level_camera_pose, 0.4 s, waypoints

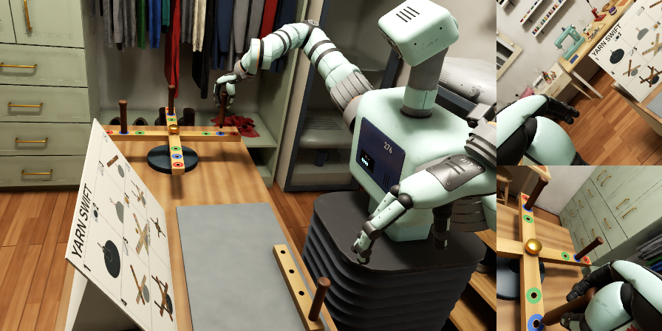R -21 427 1093, 0 100 0, -82 0 58, 12, tips 13 26 104, 20 50 105, 5 51 105. L 199 255 309, 0 100 0, 97 0 24, 81, tips 13 10 103, 18 -89 104, 3 -90 105. Base. Camera 626, 6 50 87, 99 -13 0
R495607523500600500418500558012t500500500i500500500m500500500 L550564327500600500597500524081t500500500i500500500m500500500 B500500500

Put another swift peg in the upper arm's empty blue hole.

R495610523500600500418500558000t500506498i500498499m500497499
